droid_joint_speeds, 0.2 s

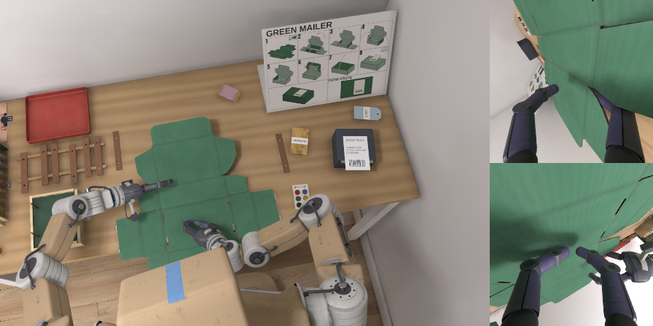R joints 54 13 -118 101 18 -64 29, 357 16 22, 63 39 -67, -2 87 49, 9, tips 0 -11 144, 0 15 147. L joints 45 24 -58 53 -43 21 -2, 494 85 49, 26 -85 -46, 28 53 -80, 41, tips 0 30 146, 0 -28 146. Torso joints 555. Base. Camera 9 -77 1438, 34 -7 -94, -18 -98 0

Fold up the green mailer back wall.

[-0.02, -0.01, 0.00, -0.07, 0.01, 0.05, 0.00, 0.85, 0.000, -0.028, 0.010, 0.000, 0.000, 0.000, -0.01, 0.07, -0.07, 0.13, 0.03, 0.04, -0.19, 0.68, 0.000, 0.000, 0.000, 0.000, 0.000, 0.000, 0.000, 0.000, 0.000, 0.00]
